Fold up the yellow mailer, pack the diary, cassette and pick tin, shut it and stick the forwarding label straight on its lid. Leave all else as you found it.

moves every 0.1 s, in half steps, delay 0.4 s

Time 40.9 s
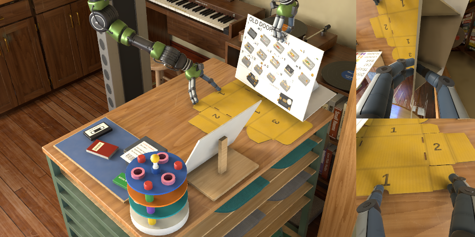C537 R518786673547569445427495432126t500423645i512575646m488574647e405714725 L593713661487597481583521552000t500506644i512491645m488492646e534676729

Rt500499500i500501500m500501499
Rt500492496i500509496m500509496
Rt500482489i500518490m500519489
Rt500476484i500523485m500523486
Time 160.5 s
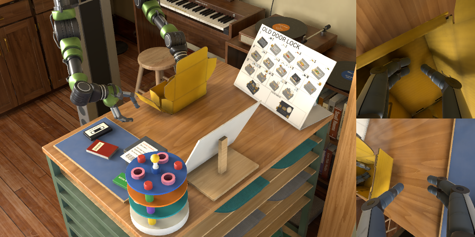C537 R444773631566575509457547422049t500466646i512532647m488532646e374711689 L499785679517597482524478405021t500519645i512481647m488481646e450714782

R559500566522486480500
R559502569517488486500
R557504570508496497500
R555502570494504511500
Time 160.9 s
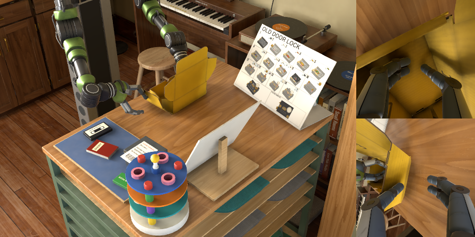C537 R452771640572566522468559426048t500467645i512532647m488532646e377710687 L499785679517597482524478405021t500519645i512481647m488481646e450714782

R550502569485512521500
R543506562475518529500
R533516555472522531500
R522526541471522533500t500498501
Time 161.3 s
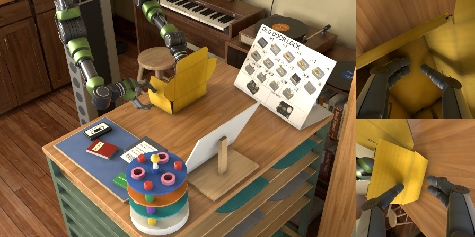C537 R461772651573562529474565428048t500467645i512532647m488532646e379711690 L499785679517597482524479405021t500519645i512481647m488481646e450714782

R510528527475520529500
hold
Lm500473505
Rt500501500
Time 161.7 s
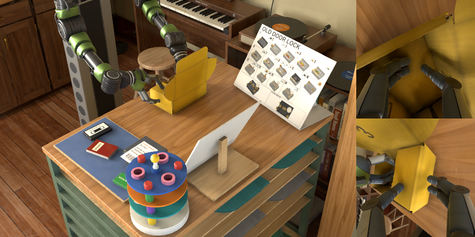C537 R467774659564576513457549424049t500466645i512532647m488532646e374714704 L499785679517597482524478405021t500519645i512481647m488481646e450714782

hold
Rt500502500
hold
R501502499499500501500t500501500i500495500m500496500
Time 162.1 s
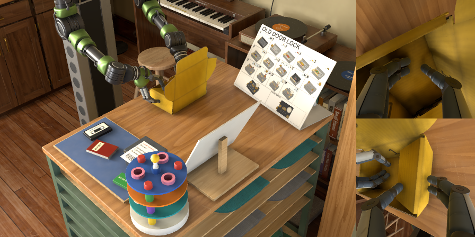C537 R467776661558581504449540424050t500465646i512532647m488532646e372714708 L499785679517597482524478405021t500519645i512481647m488481646e450714782

R501508499492504506500m500495500
R500514500486508514500i500494500
R500520500482512519500i500494500m500495500
R500522500479514521500i500494500m500495500
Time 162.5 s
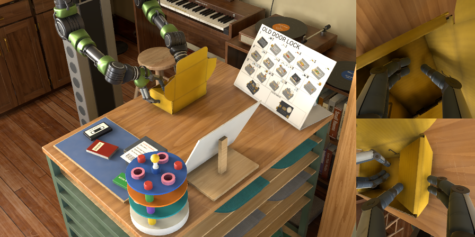C537 R467776661558581504449540424049t500466646i512531647m488532646e372714708 L499785679517597482524478405021t500519645i512481647m488481646e450714782

R500524500479514521500i500499500m500495500
R499526501479514521500m500495500
R500524500479514521500m500495500
R499524499479514521500t500505499i500495499m500497500
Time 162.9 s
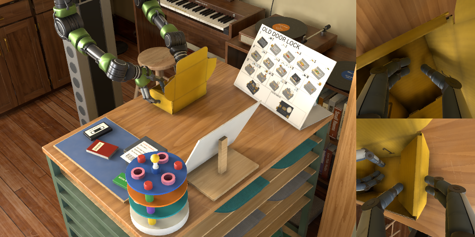C537 R467779660551586494442529424042t500465646i512525647m488525646e371714710 L499785679517597482524478405021t500519645i512481647m488481646e450714782

R497516497482512519500t500516496i500487496m500491497
R496510496486510514500t500525492i500481493m500484494
R494504494487508510500t500524491i500483493m500483493
R494500494490506510500t500519493i500481494m500481493
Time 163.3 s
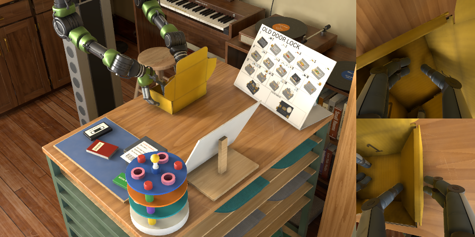C537 R466783660539590480434513426039t500466646i512524647m488521647e369715712 L499785679517597482524478405021t500519645i512481647m488481646e450714782

hold
R496500496496504504500
Rt500519493i500484493m500484493
Rt500517494i500484493m500484493
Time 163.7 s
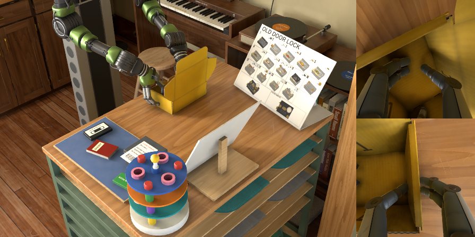C537 R466784659532590472430502429018t500479642i512514644m488514644e369715713 L499785679517597482524478405021t500519645i512481647m488481646e450714782

R501500501t500512496i500486494m500486494
R500500503t500512496i500485493m500484493 Lm500474505
R500502503
Rt500513495i500484493m500483493
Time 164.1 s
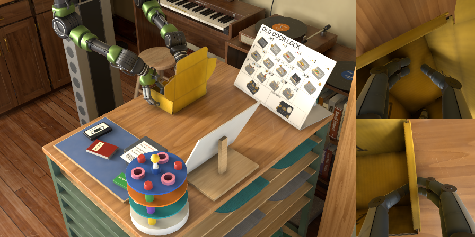C537 R465784658529591469428500430004t500487640i512508644m488509644e368715713 L499785679517597482524478405021t500519645i512481647m488481646e450714782

R503504503t500514495i500483493
hold
R503504503
hold
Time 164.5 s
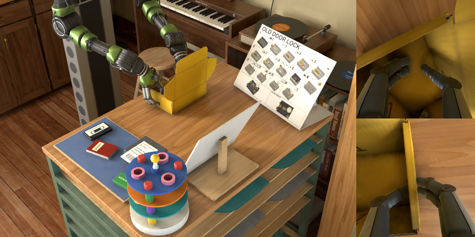C537 R465784658530590469428500430004t500487642i512508644m488508645e368715713 L499785679517597482523478405021t500519645i512481647m488481646e450714782

hold
L496504510
L496480510
L496454510m500474505
L496436504499502499500
L483426478480512497500m500498500
L467430451463522498500m500518497
Ri500483491m500483491 L453436431449530498500m500522496
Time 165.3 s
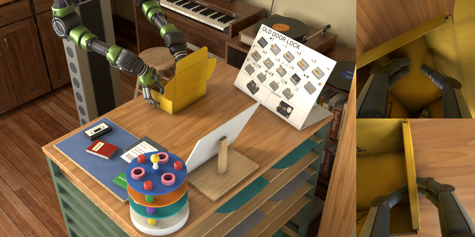C537 R465784658529590469428500430003t500487642i512507645m488508645e368715713 L499783679517597483524479405026t500519645i512481647m488471650e450714783

L451438421443534498500m500517496
L454440424443532498500
L458444428446530498500
L460450430449528498500
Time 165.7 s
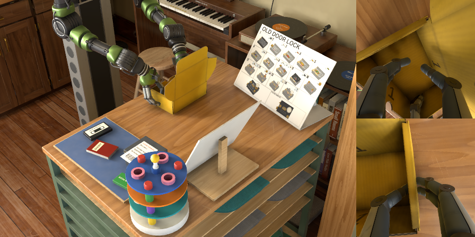C537 R465784658530590469428500430003t500487642i512507645m488508645e368715713 L495773675516594471517469407027t500519645i512481647m488469650e448715786

L455454426449528498500
L452466423453526499500
L445498424465518499500
L447530434
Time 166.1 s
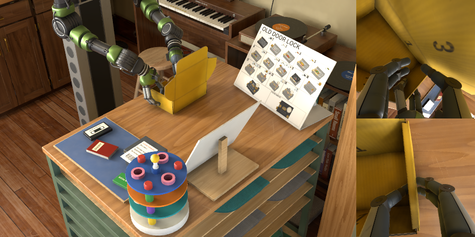C537 R465784658530590469428500430003t500487642i512507644m488508645e368715713 L488763662509581442500442418021t500519645i512481647m488480647e448715786

L461540457
L480536480
L493530499
R500504503499498501500 L499526507
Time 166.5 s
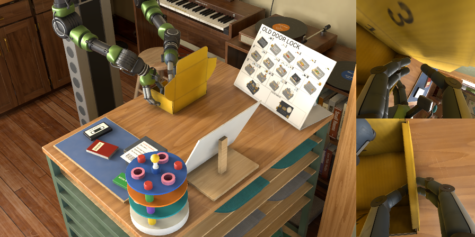C537 R465784658530590469428500430003t500487642i512507644m488508645e368715713 L479759649501566425490425434021t500519645i512481647m488481647e451714780

R500506503493498507500 L502526510
R501506504489500511500 L503530511
R503506506486500517500 L503532511m500493502
R503506506485500519500 L503534511m500489503
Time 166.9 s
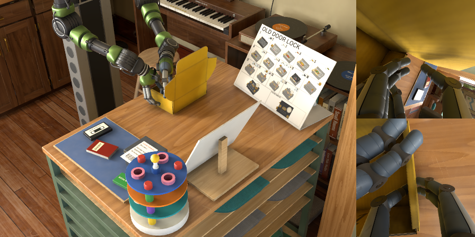C537 R465784658530590469428500430003t500487642i512507644m488508644e368715713 L476765645500564423489424436020t500519645i512481647m488483646e451713776

R501506504483500520500 L503530508i500496501m500485504
R501506504485500516500t500513495i500482491 Li500494502m500480506
R501506504489500511500 Li500492502m500476507
Li500490503m500473508
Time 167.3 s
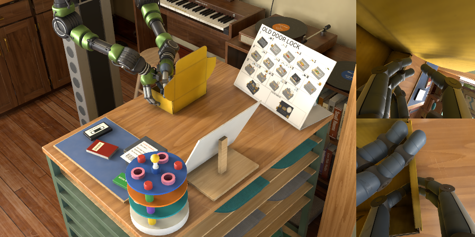C537 R465784658524590464429491430003t500487642i512508644m488507644e369715713 L476767647500564423489424436012t500519645i512485646m488494643e451713776

Li500489503m500470508
Li500488503m500467508
Lt500501500i500488503m500465508
Li500488503m500463507
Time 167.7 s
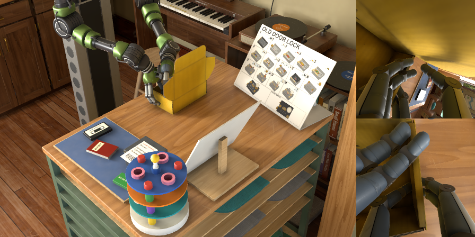C537 R465784658518588457429481432004t500487642i512508645m488507644e370715713 L477768648499564423490423437011t500519645i512487645m488496641e452713776

L501500501i500488504m500461507
R500502500500500503500 L504468501i500488504m500459506
Ri500481490 L520446514501500499500i500489503m500459505
R499500499500500500500 L539434535i500496501m500465503
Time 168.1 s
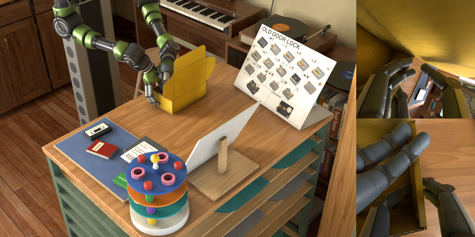C537 R465784659518588456429480432004t500487642i512508645m488507644e370715712 L477768647499564423490423437014t500520645i512484645m488493643e452713776

R500498500499500499500 L556432555i500505499m500476501
R500496500 L562432566i500508498m500504500
R501496484 L552446567504508493500m500524498
R505496463500498500500t500510497i500484492m500487494 L532466568511518483500m500527497
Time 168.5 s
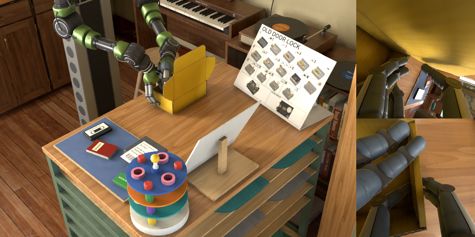C537 R465784658517588456429480432004t500486643i512508645m488506644e370715713 L478763648499564424489424436033t500520645i512473649m488466649e451714779

R511498435500494500500t500506498i500487493m500490495 L515484568518526476500m500519497
R515498411500492500500i500487494 L506494568522530471500
R519500395500490500500 L505500569524532470500m500504499
R520498388500490500500t500510497i500486494m500488495 L505500569524534470500
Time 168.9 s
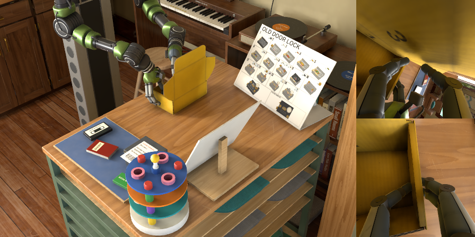C537 R466784657518588456429480432004t500486643i512507644m488506644e370715712 L487753657499565424486425436029t500520645i512480647m488467649e449715786

R520498385500490500500 L504498568524534470500
R520496385499490501500 L502498569524534470500
R520498385499490501500 L502498569524534470500
R520498385499490501500 L502496569524534470500
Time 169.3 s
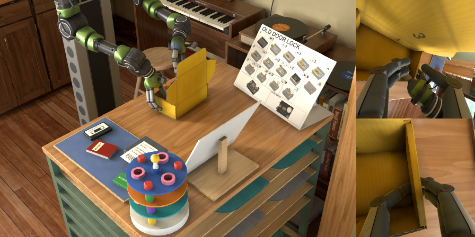C537 R468784643520588457432481429004t500485643i512507645m488506644e379713704 L489752668498573432465436432022t500520645i512481647m488481647e447715790

R519498387500490500500 L504496568524534470500
R519498387500490500500 L502496566522534471500
R517498397499490499500 L501498554517526477500
R516498409499492499500 L500498534511516486500
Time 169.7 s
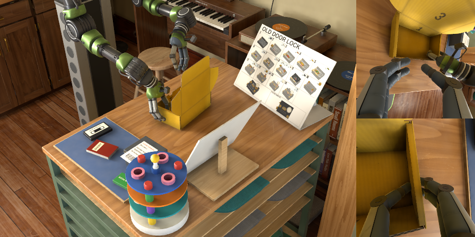C537 R472784625522588458437480425004t500485643i512506645m488506645e390709691 L489752679499582442442452434022t500520645i512481647m488481646e446715791

R511498438 L499500516
R504498465
hold
hold
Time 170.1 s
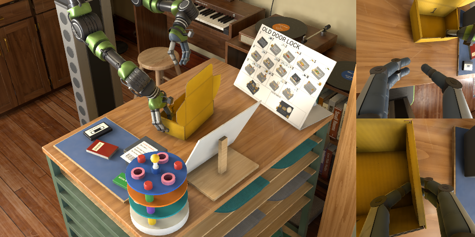C537 R475784607525588460441481422004t500485643i512506645m488506645e399700675 L490751689503587451426469440022t500520645i512481647m488481646e445715792

hold
hold
hold
hold
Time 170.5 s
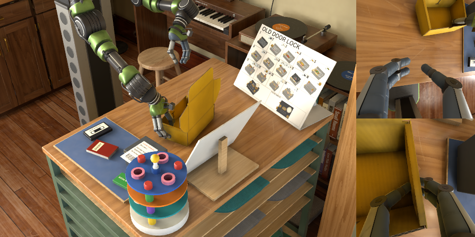C537 R476784601526588460442481421004t500485644i512506645m488506645e402696670 L490752690503588453424472441022t500520645i512481647m488481646e445715792

R497498503
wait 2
R497496503
hold
Ri500486492
hold
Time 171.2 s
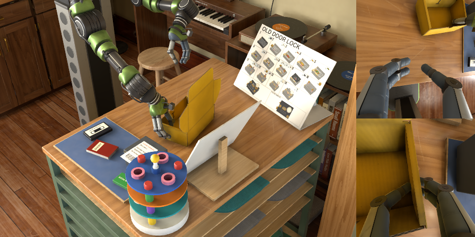C537 R476784601525588460442481421004t500485644i512506645m488506645e402696671 L490752690503588453424472441022t500520645i512481647m488481646e445715792

Rt500507498i500491495m500493496 Lt500506500i500494500m500494500
R500498503501498499500t500502499i500498499m500498499 Lt500514500i500486500m500486500
R499498504506498497500t500499500i500501500m500501500 L490500496t500521500i500478500m500478500
R499498504507498496500t500497500i500502500m500502500 L467502476506498500500t500525500i500474500m500474500
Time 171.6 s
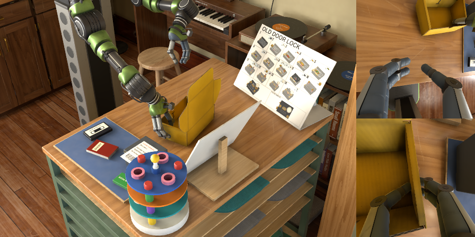C537 R476784601525588460442481421004t500484644i512506645m488506645e402696671 L490752690503588453424472441022t500520645i512481647m488481646e445715792

R499498504508500494500t500496500i500503500m500503500 L443504455508494500500t500526500i500473500m500473500
R499498504507500493500t500494500i500507500m500507500 L426506439513492498500
R500496503506500494500t500487501i500517501m500517501 L417506433513490498500
R499490501504498496500t500491501m500516501 L416506432513492498500i500497499
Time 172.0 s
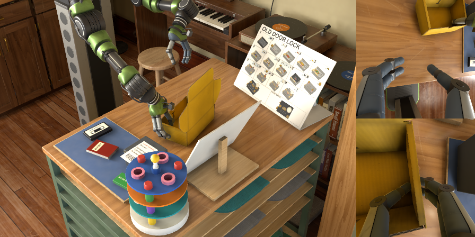C537 R476784601527589462443483420008t500483644i512508646m488508645e402696670 L488752689503588454424472441063t500541646i512460647m488460647e445715792

R499474501t500496501i500511501m500512501 L416506432513492501500
R499436501506498497500t500500501i500505500 L416508432513492501500
R493402501508498497500 L416506432513490501500
R480380497513502496500 L414508433513490498500
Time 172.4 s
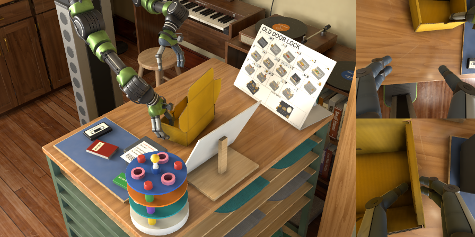C537 R476784601530589465442488419032t500472644i512522646m488521646e402695669 L477753679506592461427477435099t500558646i512442647m488442647e447715789

R457384492516508496500i500501500m500501500 L414506433513492498500
R428408485520520497500 L414506430511492500500
R402434477523530497500 L416506432513492501500
R385454474524536498500 L416506432513490501500
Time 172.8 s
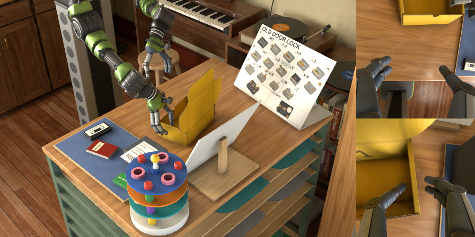C537 R476771601531590469443492418038t500472645i512526646m488526647e398698672 L464755668508595468431482430099t500559646i512442647m488442647e449714781

R379462472524540501500 L416506432514492500500
R378466473524540501500 L416506432513492498500
R379466472524540501500 L417506433513492498500
R378466473524540501500 L417508433513490501500
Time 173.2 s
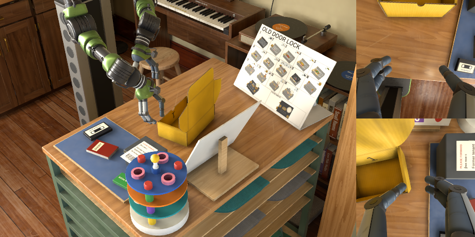C537 R462759598530592476432502426038t500472645i512527646m488527647e390702673 L450756657509597476434488426099t500559646i512442647m488442647e448712769

R379466472525542503500 L417506433513490501500
R378468473525542503500 L417506433513490501500
R389470476523538503500 L424506440511492500500
R423478484 L447502460
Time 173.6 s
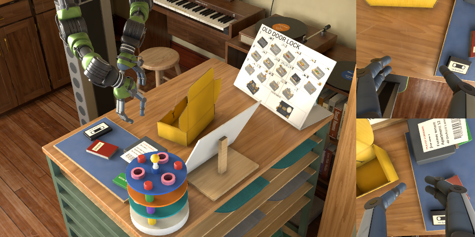C537 R443754593525595482418511444038t500472645i512527646m488527647e383704674 L437758646511598484438494422099t500559646i512442647m488442647e445708755

R460488495507514501500 L471500481
hold
R499496504
L501498504500500500500
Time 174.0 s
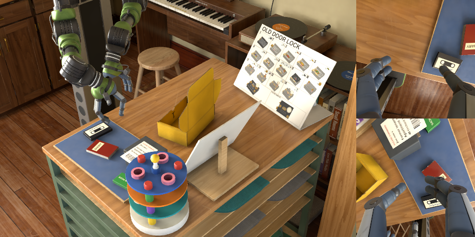C537 R425749589521597490408516464038t500472645i512527646m488527647e377704672 L425759635512599492442500419099t500559646i512442647m488442647e440700741

hold
hold
B501496501
B503488504
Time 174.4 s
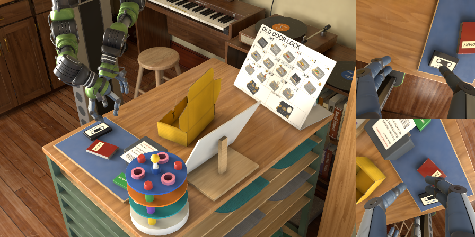C537 R423749589520597491407516467038t500472645i512527646m488527647e376704672 L424759635511599492442500419099t500559646i512442647m488442647e439699739

B507477507
B510466510
B513457512
B514451514
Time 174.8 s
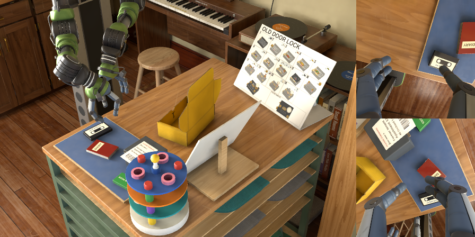C537 R423748587520597490407516466038t500472645i512527646m488527647e375704670 L424759633512599492442500418099t500559646i512442647m488442647e438699738

B516447515
B516445516
B516446516
B515450515
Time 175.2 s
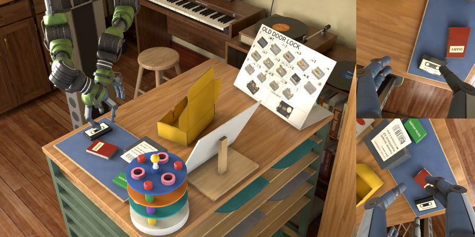C537 R421749573520598491408516463038t500472645i512527646m488527647e370704654 L419759619512599492445500416099t500559646i512442647m488442647e431699724

B514455514
L501498507 B511463511
B508472508
B505483505
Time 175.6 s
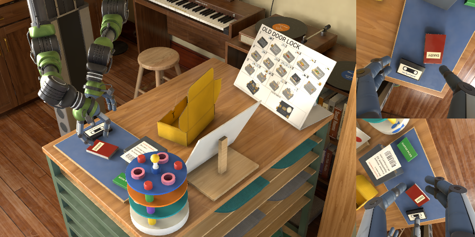C537 R418749553521597492410516459038t500472645i512527646m488527647e364704633 L414759599512599493449500414099t500559646i512442647m488442647e421699705

hold
hold
hold
hold
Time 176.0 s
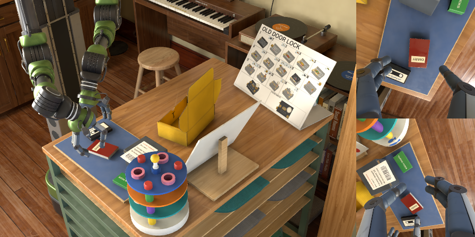C537 R417749542521597493411516456038t500472645i512527646m488527647e361704621 L412759588513599494451501413099t500559646i512442647m488442647e416700695

hold
hold
hold
hold
